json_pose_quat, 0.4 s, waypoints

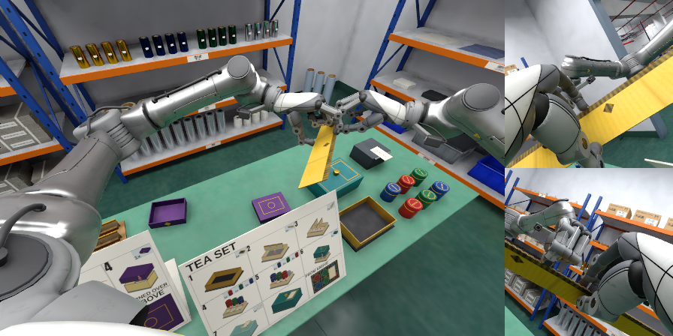R 644 -30 389, -5 72 -70, 21 69 69, 7, tips 16 38 134, 25 61 135, 7 61 135, -10 44 71. L 577 -6 388, -15 -67 -73, -4 74 -67, 32, tips 14 -17 125, 16 -83 124, 7 -48 68, -11 -46 61. Base. Head 19 46. Camera 133 26 708, 66 23 -72, 33 -95 0
{"right": {"position": [0.644, -0.030, 0.389], "rotation": [0.063, -0.088, -0.917, -0.385], "gripper": 0.007, "thumb": [0.016, 0.038, 0.134], "index": [0.025, 0.061, 0.135], "middle": [0.007, 0.061, 0.135], "ring": [-0.010, 0.044, 0.071]}, "left": {"position": [0.577, -0.006, 0.388], "rotation": [0.076, -0.007, -0.930, 0.358], "gripper": 0.032, "thumb": [0.014, -0.017, 0.125], "index": [0.016, -0.083, 0.124], "middle": [0.007, -0.048, 0.068], "ring": [-0.011, -0.046, 0.061]}, "base": [0.000, 0.000, 0.000], "head": [0.331, 0.799]}

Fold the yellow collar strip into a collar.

{"right": {"gripper": 0.000, "thumb": [0.018, 0.044, 0.135], "index": [0.025, 0.055, 0.136], "middle": [0.007, 0.055, 0.135], "ring": [-0.010, 0.044, 0.072]}, "left": {"gripper": 0.017, "thumb": [0.016, -0.035, 0.120], "index": [0.018, -0.066, 0.119]}, "head": [0.330, 0.799]}
